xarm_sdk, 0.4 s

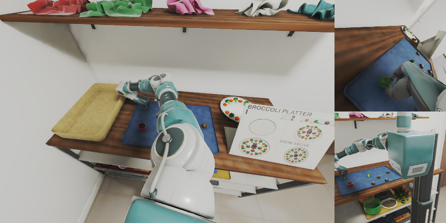R 376 -613 27, -1 0 -100, -94 -33 1, 0, tips 15 35 124, 17 55 125, 6 44 68, -10 40 60, -21 40 54. Base. Head -76 48. Camera 73 -84 640, 16 -65 -75, -97 -24 0
arm.set_servo_cartesian([376.0, -613.4, 27.3, 179.7, 0.0, -70.8])
arm.set_gripper_position(0)
arm.move_thumb(14.8, 35.3, 124.0)
arm.move_index(16.6, 55.5, 125.0)
arm.move_middle(6.4, 44.2, 67.8)
arm.move_ring(-9.9, 39.7, 59.9)
arm.move_little(-21.2, 39.7, 54.4)
base.move(0.0, 0.0, 0.0)
head.move(-75.9, 48.0)

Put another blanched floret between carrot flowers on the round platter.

arm.set_servo_cartesian([370.1, -620.6, 93.7, 179.7, 0.1, -64.7])
arm.move_thumb(16.6, 46.0, 120.8)
arm.move_index(18.0, 46.2, 121.7)
arm.move_middle(6.5, 44.2, 63.5)
arm.move_ring(-9.9, 40.7, 56.9)
arm.move_little(-21.4, 41.1, 51.3)
base.move(0.0, -0.1, 0.0)
